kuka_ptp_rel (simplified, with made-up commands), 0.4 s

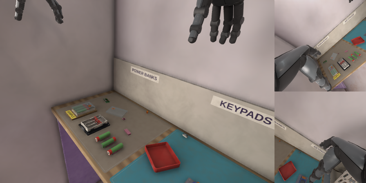R joints 93 41 -67 84 -114 81 -117, 605 34 441, 0 0 -100, 100 0 0, 96, tips 17 -13 122, 29 106 124, 6 107 125, -18 107 121. L joints -20 50 62 138 79 -104 8, 329 481 453, 0 0 -100, -100 0 0, 96, tips 17 13 122, 29 -106 123, 6 -107 125, -18 -107 121. Torso joints 845. Camera 246 -155 457, 58 70 -42, 79 -61 7

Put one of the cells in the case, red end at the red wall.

L: PTP_REL {A1 0.01, A2 0.04, A3 -0.08, A4 -0.06, A5 -0.04, A6 0.05, A7 0.00}
L: GRIP(85.3)
L: SET_middle({middle_x 0.0, middle_y 47.1, middle_z -14.0})
L: SET_ring({ring_x 3.0, ring_y 37.0, ring_z -3.0})
